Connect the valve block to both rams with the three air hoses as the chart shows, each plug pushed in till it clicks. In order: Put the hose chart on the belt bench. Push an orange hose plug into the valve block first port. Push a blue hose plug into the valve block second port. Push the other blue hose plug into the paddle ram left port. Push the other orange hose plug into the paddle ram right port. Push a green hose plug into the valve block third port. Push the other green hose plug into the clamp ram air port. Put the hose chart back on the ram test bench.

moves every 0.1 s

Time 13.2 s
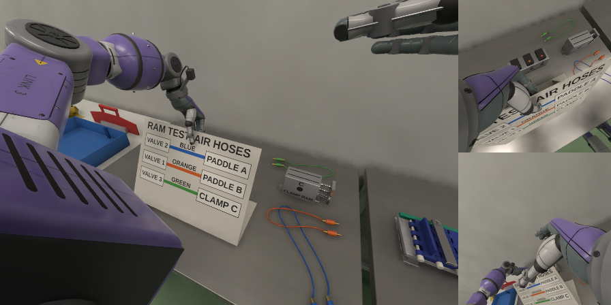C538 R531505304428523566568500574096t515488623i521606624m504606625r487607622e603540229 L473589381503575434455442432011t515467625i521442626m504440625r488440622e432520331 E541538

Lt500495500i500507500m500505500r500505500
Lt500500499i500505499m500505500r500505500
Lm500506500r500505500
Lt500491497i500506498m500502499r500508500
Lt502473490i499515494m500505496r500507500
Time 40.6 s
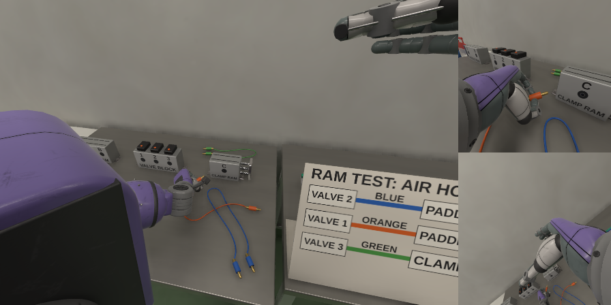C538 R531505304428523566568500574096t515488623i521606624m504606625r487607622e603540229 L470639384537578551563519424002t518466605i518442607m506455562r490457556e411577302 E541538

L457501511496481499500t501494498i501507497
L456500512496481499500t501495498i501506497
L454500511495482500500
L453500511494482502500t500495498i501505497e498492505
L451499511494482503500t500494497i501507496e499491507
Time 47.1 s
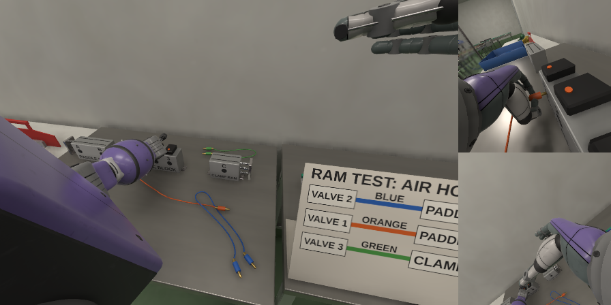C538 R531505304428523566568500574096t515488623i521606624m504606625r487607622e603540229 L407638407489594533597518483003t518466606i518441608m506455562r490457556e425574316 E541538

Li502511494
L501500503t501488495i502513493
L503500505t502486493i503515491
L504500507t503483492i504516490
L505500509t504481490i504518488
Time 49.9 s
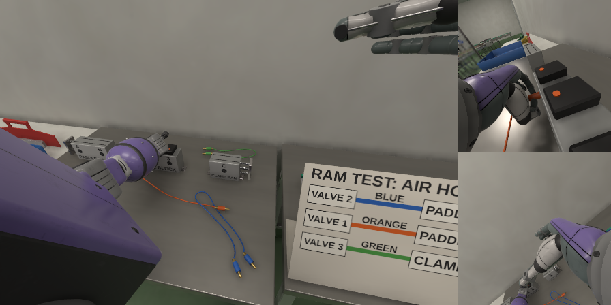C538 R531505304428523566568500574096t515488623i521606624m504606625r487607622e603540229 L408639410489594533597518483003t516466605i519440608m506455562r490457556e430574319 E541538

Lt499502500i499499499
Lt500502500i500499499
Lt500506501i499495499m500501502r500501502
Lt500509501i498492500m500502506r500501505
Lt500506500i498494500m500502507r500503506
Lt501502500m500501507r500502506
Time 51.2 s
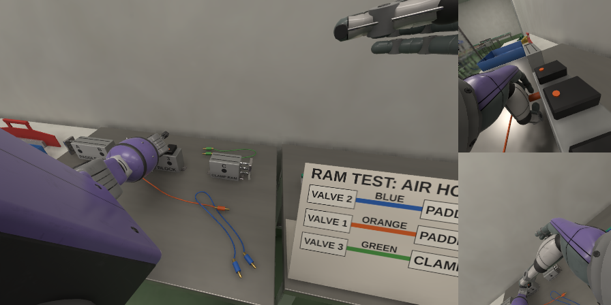C538 R531505304428523566568500574096t515488623i521606624m504606625r487607622e603540229 L408639410489594533597518483014t517474606i517432607m506457574r490460566e430574319 E541538

L500495498t499506500i499494500
L501490495t498511502i498488502
L501485492t497515510i498484510
L503483489499500500500t499512511i499488511e478489493
L509482489496501501500t499507508
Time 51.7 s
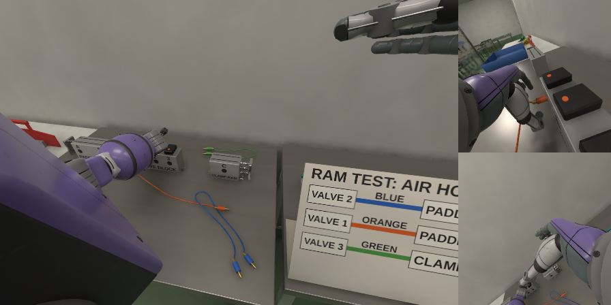C538 R531505304428523566568500574096t515488623i521606624m504606625r487607622e603540229 L409632407488594533597518483040t515491616i515415618m506457574r490460566e423572316 E541538

L517482489492503502500t498503503
L528480487488506503500t499501501
L535479485485509503500t501500500
L539482484485511502500
L539487484486513500500
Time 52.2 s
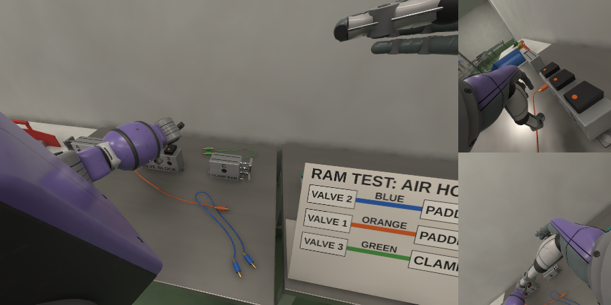C538 R531505304428523566568500574096t515488623i521606624m504606625r487607622e603540229 L426622398487598513592517465041t515492618i515414619m506457574r490460566e420567317 E541538

L537491486487514499500
L536494487488515497500
L536497487489515496500e500496503
L533499487490515495500
L532500488491515494500
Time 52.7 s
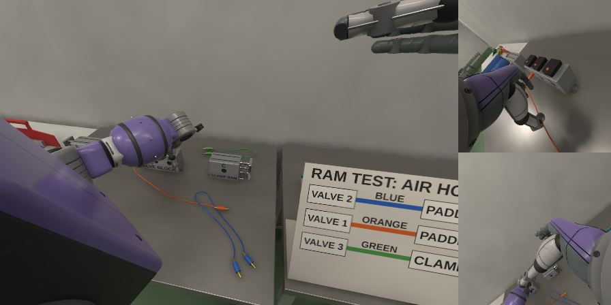C538 R531504303428523566568500574096t515488623i521606624m504606625r487607622e603540229 L444620390494600496579503439041t515492618i515414619m506457574r490460566e419565317 E541538

L532501488491515493500
L531503487492516493500
L529504488493516493500
L528505488493516492500
L528506487494516492500
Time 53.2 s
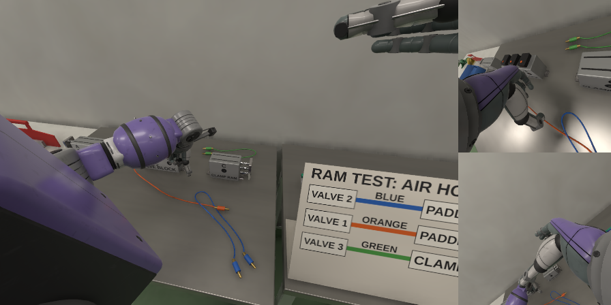C538 R531504303428523566568500574096t515488623i521606624m504606625r487607622e603540229 L461622382503598483557484419041t515492618i515414619m506457574r490460566e419566317 E541538

L527506487495516492500
L526506487495516491500
L525506487495516491500
L524507486496516491500
L522507486496516491500
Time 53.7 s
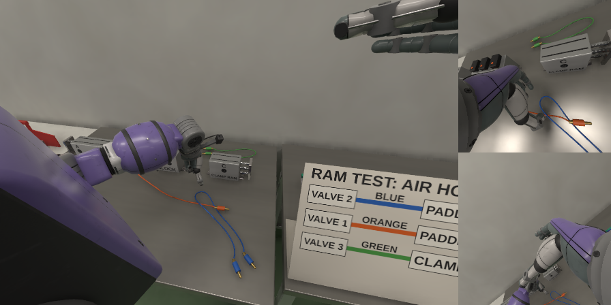C538 R531505303428523566568500574096t515488623i521606624m504606625r487607622e603540229 L475625374511595472527470408041t515492618i515414619m506457574r490460566e418568315 E541538

L521507486497516491500
L521507485497516491500
L521508484498516491500e497500497
L520507484498516491500
L518507484498516491500
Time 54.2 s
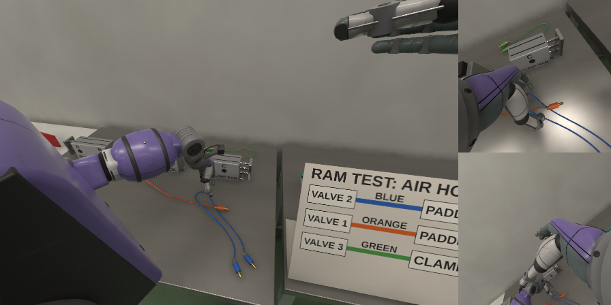C538 R531505304428523566568500574096t515488623i521606624m504606625r487607622e603540229 L486629366516592463493464407041t515492618i515414619m506457574r490460566e417569314 E541538

L517508483499516491500
L517507482500516492500
L516507481500516492500
L515507480500517491500
L514507479501517491500
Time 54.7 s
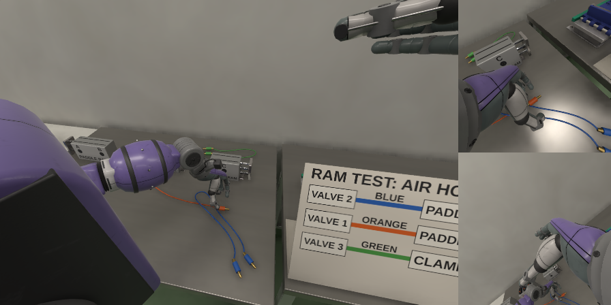C538 R531505304428523566568500574096t515488623i521606624m504606625r487607622e603540229 L495633355518589458459468415041t515492618i515414619m506457574r490460566e416571311 E541538

L513506479501517492500
L512505478502517493500
L511506476502517493500
L509505475503516493500
L507505473504517493500
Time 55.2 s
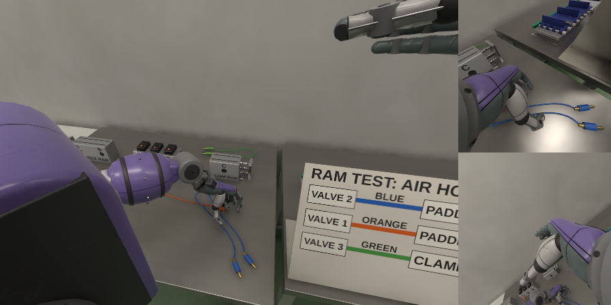C538 R531505304428523566568500574096t515488623i521606624m504606625r487607622e603540229 L500636342516589457431479431041t515492618i515414619m506457574r490460566e414573308 E541538

L505504472504517493500
L504504471505516493500
L503503469506516494500
L501502468507516494500
L498501472506513495500
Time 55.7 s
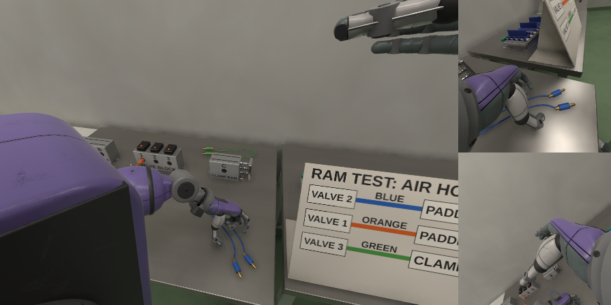C538 R531505304428523566568500574096t515488623i521606624m504606625r487607622e603540229 L502637326514592462412495453041t515492618i515414619m506457574r490460566e409572304 E541538

L497501477505510496500
L498500483504507498500
L499500489502505499500
L499500494501503499500
hold
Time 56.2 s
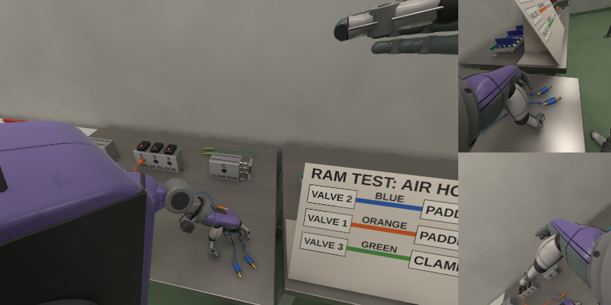C538 R531505304428523566568500574096t515488623i521606624m504606625r487607622e603540229 L501638320514593466407500462041t515492618i515414619m506457574r490460566e406570302 E541538

hold
L499504491
L497507481500499500500
L496509476
L497509479
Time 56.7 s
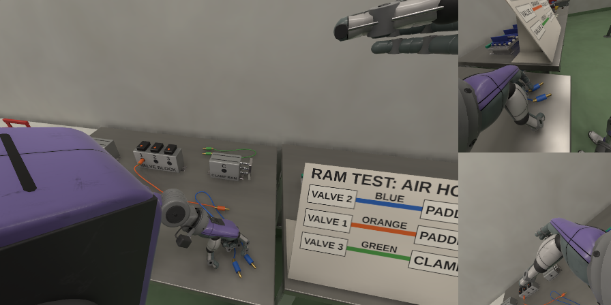C538 R531505304428523566568500574096t515488623i521606624m504606625r487607622e603540229 L499640312514593466408500461041t515492618i515414619m506457574r490460566e404570299 E541538

L499510487
L500511495
L501509500
L502505501
L506502503
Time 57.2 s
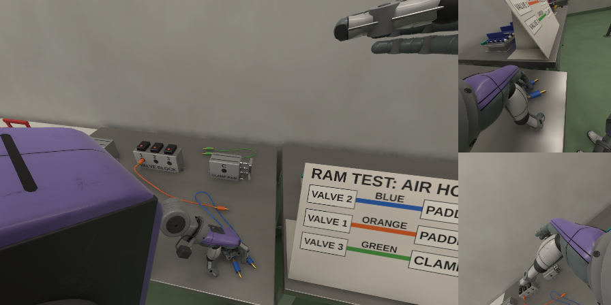C538 R531505304428523566568500574096t515488623i521606624m504606625r487607622e603540229 L500645310514593466408500461041t515492618i515414619m506457574r490460566e404573297 E541538

L510501505
L512500505
L512500505
L510500504
L506500503
